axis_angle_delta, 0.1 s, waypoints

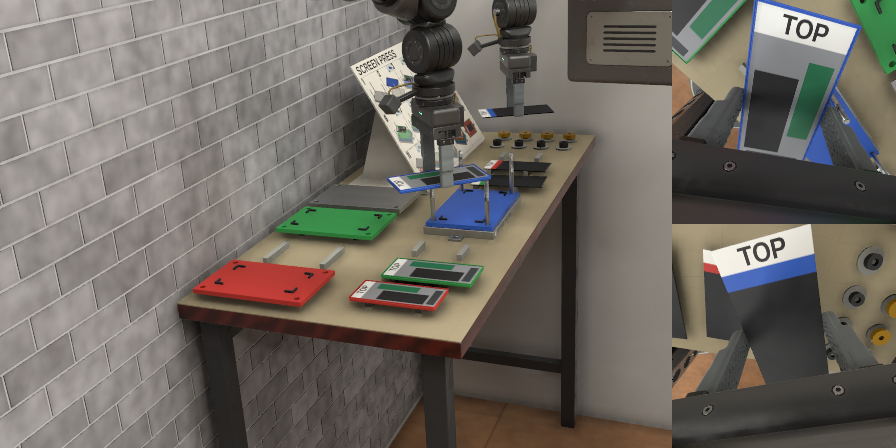R 463 -384 123, 1 0 -100, 57 -82 0, 72. L 369 136 136, 0 0 -100, 75 -66 0, 76. Base. Camera -315 1342 569, 56 -75 -35, -82 -57 -9

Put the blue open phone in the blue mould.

right position: -1.3 5.1 1.5; rotation: -0.01 0.01 1.00 23.0; gripper: 7.0
left position: 0.5 -7.2 0.1; rotation: 0.00 0.00 1.00 29.2; gripper: 7.3
base: 0.0 0.0 0.0
